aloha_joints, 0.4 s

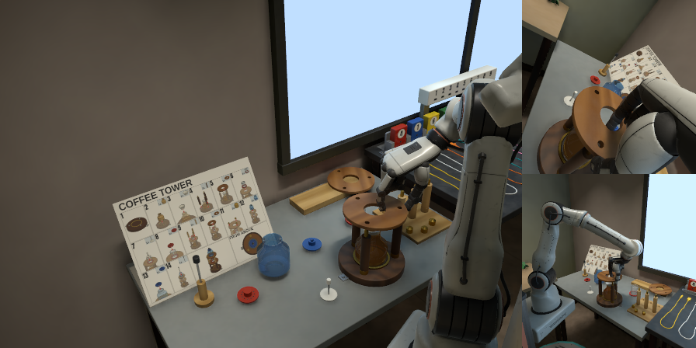R joints 67 11 108 8 103 -160, 346 -304 198, 9 11 -99, 65 75 14, 30, tips 22 32 176, 21 103 178, 9 64 89, -15 61 79, -31 59 72. Torso joints 396. Base. Camera -84 663 935, 59 -62 -52, -75 -66 -7
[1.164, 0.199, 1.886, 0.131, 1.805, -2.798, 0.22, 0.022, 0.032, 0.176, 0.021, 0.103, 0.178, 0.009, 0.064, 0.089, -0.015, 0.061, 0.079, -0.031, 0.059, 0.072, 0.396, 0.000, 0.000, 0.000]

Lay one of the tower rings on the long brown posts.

[1.159, 0.190, 1.902, 0.142, 1.775, -2.792, 0.11, 0.023, 0.049, 0.173, 0.023, 0.085, 0.174, 0.009, 0.064, 0.089, -0.015, 0.062, 0.079, -0.030, 0.059, 0.072, 0.396, 0.000, 0.000, 0.000]
